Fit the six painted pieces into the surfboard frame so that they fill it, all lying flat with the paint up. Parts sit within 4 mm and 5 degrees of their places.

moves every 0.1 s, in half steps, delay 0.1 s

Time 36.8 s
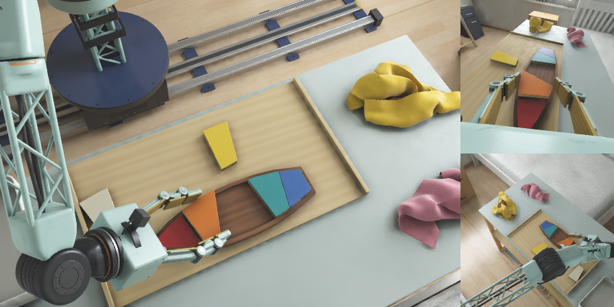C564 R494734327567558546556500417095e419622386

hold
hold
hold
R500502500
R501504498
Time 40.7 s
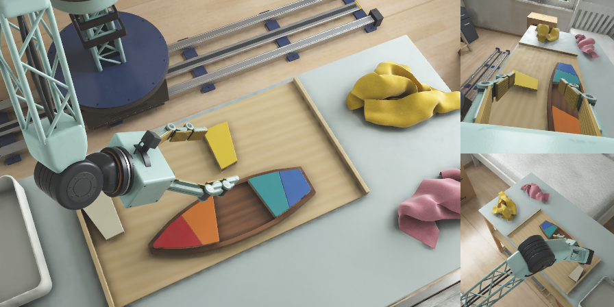C564 R498730363570558541551499414124e423588399

R507526551
R504530528
R502528513
R501518503
hold
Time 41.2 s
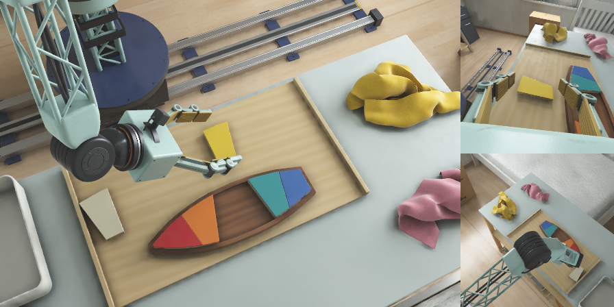C564 R500736375570559541551500414124e426586401

R500500500500500500500
hold
hold
hold
R503508502
R505516503
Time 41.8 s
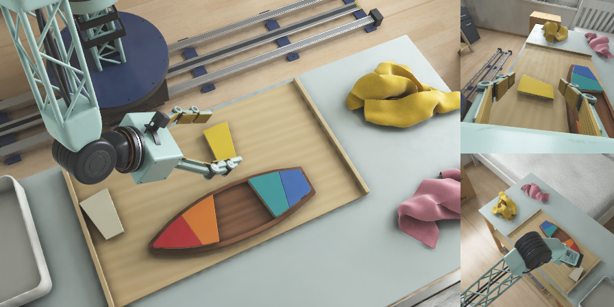C564 R500737375570558542551500414124e426587400

R507520504
R505520503
R503516502
R500510500
hold
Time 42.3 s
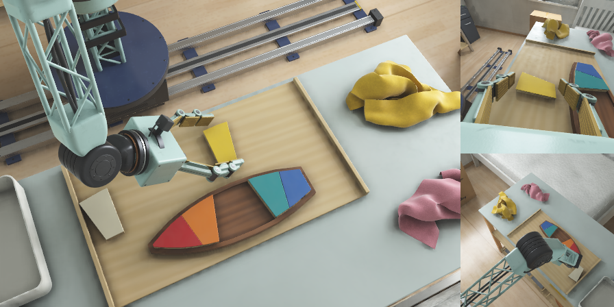C564 R501742376570558542551500414124e428591399

R500500500
R502500501500500500470
hold
hold
hold
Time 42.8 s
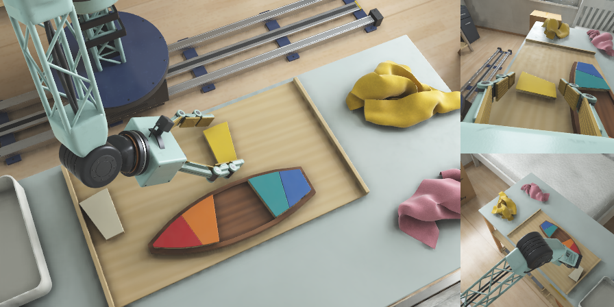C564 R502742376570558542551500414115e428591399

hold
hold
hold
hold
R500486500
R500468500497500501500
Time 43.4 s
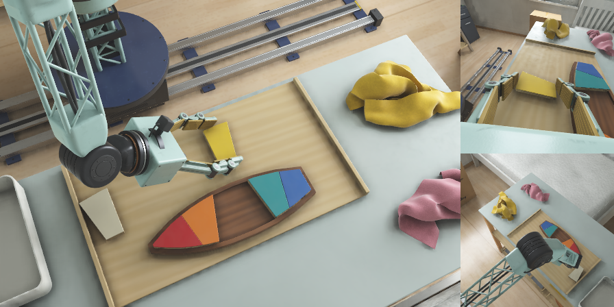C564 R502742376570558542551500414106e428591399

R500446500485492503500
R501434498471480506500
R502438492454466510500
R504450486442454512500
R506464478440448516500
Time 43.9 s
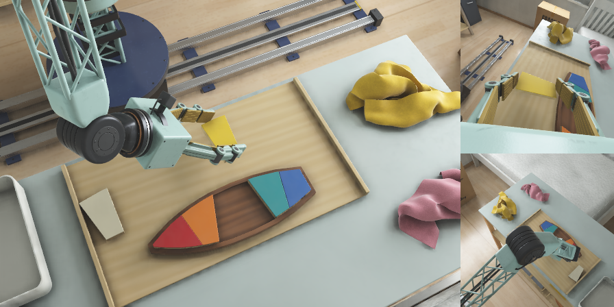C564 R502729375563568537562484424106e430574409

R506470471440444518500
R506480466443442522500
R507486465448440525500
R508494463453438528500
R507496460457434530500
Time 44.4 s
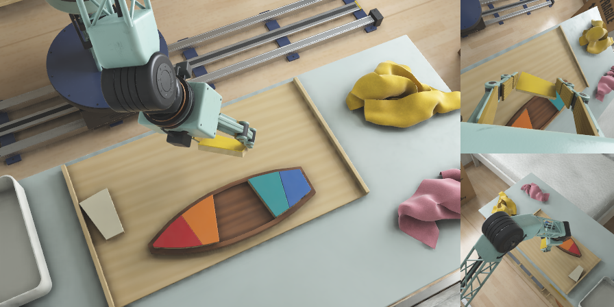C564 R503722368535591521593468481106e441558424

R507498460462432533500
R506500462465432535500
R509502461471432538500
R509502461476432541500
R507502460481432544500
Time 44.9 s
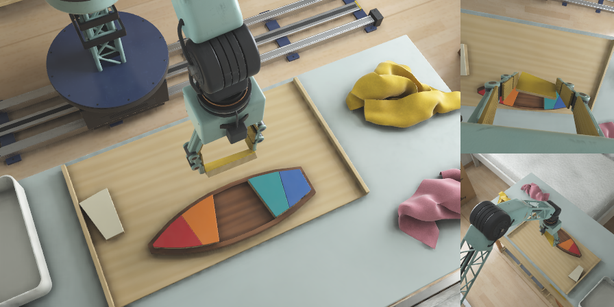C564 R505721357497600500584502554106e462561433

R506502462487432546500
R508502463492432549500
R509504461495434553500
R507506460500436556500
R505508459506438557500
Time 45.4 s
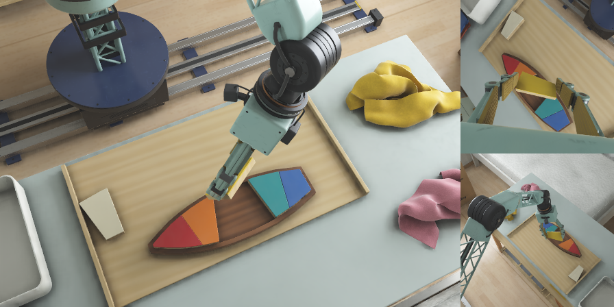C564 R506721348466593484534528590106e477572435

R506512462509442559500
R507518465512448558500
R507524469513454556500
R503530472515462550500
R503538479512472539500
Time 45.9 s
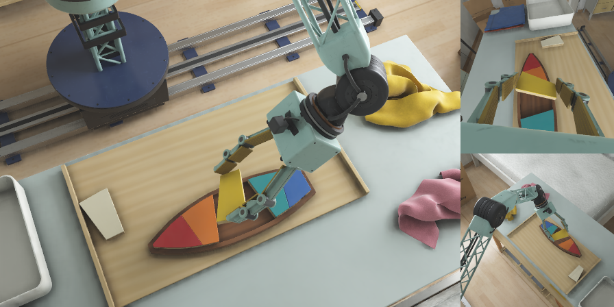C564 R508725337434569470469512594106e497602432

R500546484508480530500
R501542491502488517500
R500532496499494506500
R500516500
R500506500
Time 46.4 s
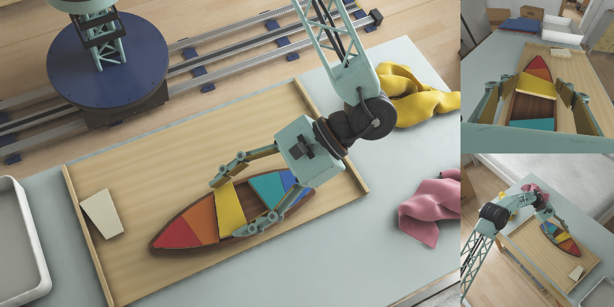C564 R508735334426558465457500590106e503616431

hold
hold
hold
R501502498501502498500
R501504498
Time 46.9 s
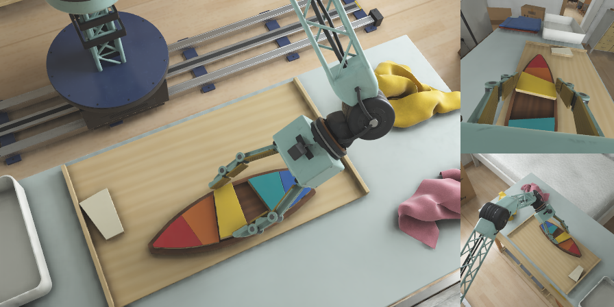C564 R508735334427558465456500590106e502616431

R500508500499500497500
R500510500497498498500
R500512500495498497500
R500510500
R500506500
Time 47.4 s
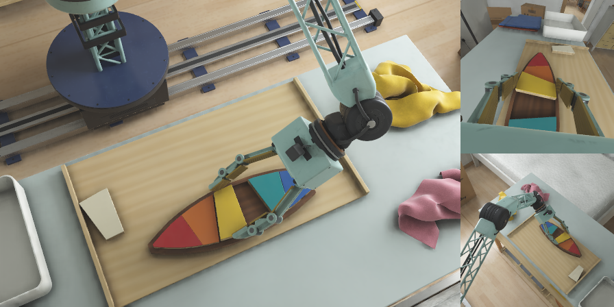C564 R508738334428559463456503590106e502616431

R500504500
R499504502
R499504502502502501500
R500506500503500502500
R498506496505500503500
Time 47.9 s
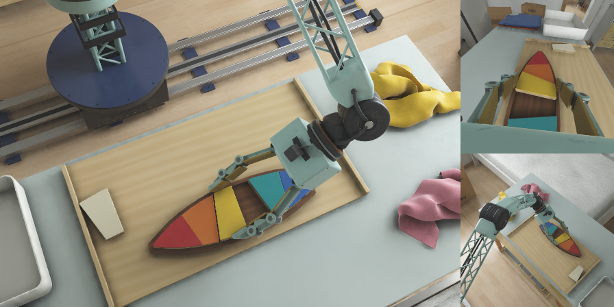C564 R508739334428559464457502590106e502617431

R497504498
R498504499500500500500
R500502500
hold
hold
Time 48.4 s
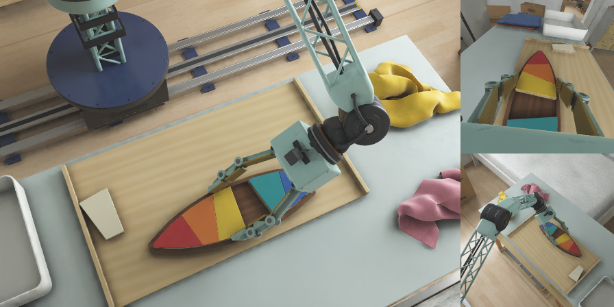C564 R507740334427559465457500590106e503619430

R498502499500500500514
R498502499500500500511
hold
R500500500
hold
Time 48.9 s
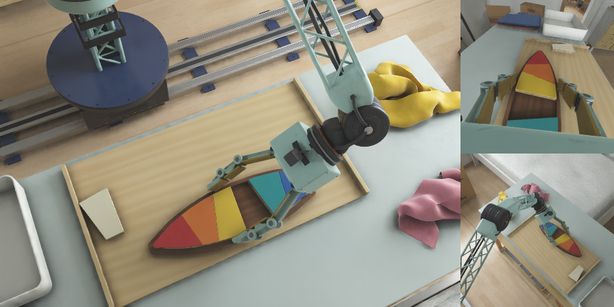C564 R507740334427559465457500590117e502619430

hold
hold
R500484500
R493468500500500500507
R468454500
R437454497500498500500
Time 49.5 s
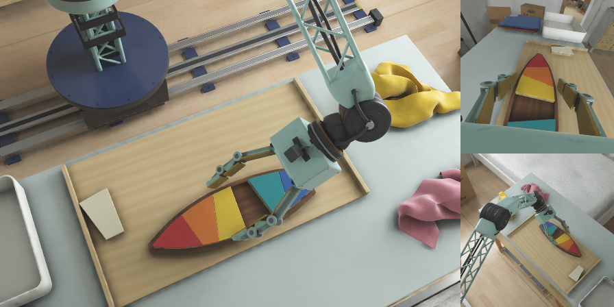C564 R506736334427559465457500590117e502616431

R406466498500496500500
R384486499500496500500
R375500499502496501500
R375498499502496501500
R378498498502496501500
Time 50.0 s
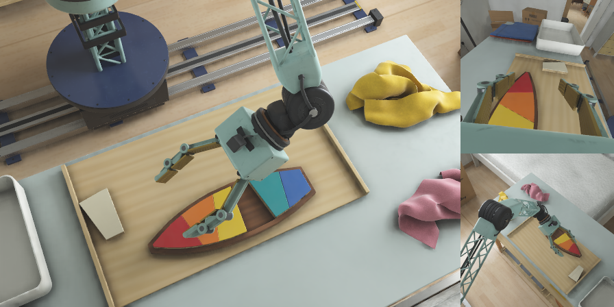C564 R474730333429558460451501587124e485591427

R380500499502496501500
R387502499501498503500
R403504499501498503500
R427516499
R444526500502500501500
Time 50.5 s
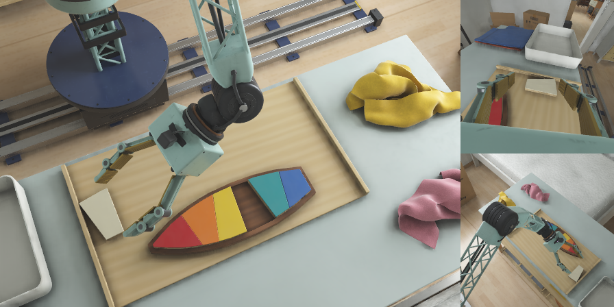C564 R446732333431557456447501585124e470583422

R468532500
R487526499
R500516500
R502506501
hold
